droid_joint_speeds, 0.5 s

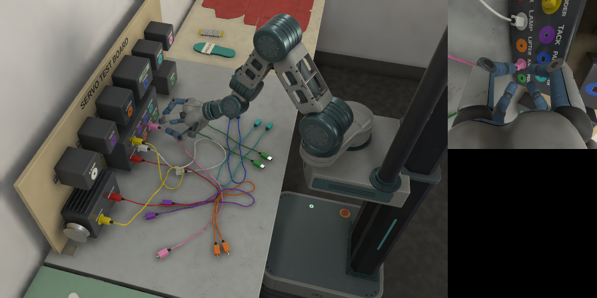R joints -60 83 35 132 -26 -42 16, 637 66 904, 87 -1 -50, 35 -71 61, 37, tips 0 -30 156, 27 0 156, 0 26 156, -29 0 156. Torso joints 591. Base. Camera 223 992 1932, 15 -63 -76, -97 -24 1

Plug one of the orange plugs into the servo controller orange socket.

[0.00, -0.01, -0.13, 0.05, 0.06, 0.12, 0.07, 0.73, 0.000, -0.017, 0.008, 0.035, 0.000, 0.014, 0.000, 0.035, 0.013, -0.029, 0.000, 0.012, 0.000, 0.000, 0.000, 0.000]
